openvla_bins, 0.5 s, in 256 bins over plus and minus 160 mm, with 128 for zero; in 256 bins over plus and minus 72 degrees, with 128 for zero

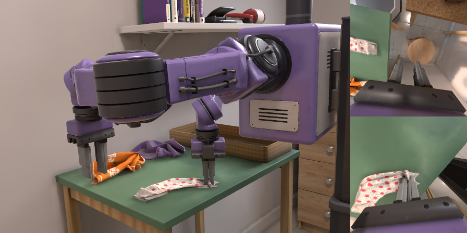R 98 185 1041, 4 98 19, 100 -3 -8, 5. L -186 124 828, 5 98 20, -69 18 -70, 30. Base. Camera 1185, -5 -98 -20

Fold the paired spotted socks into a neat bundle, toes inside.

86 94 118 128 125 104 9 128 128 128 128 128 128 81 128 128 128
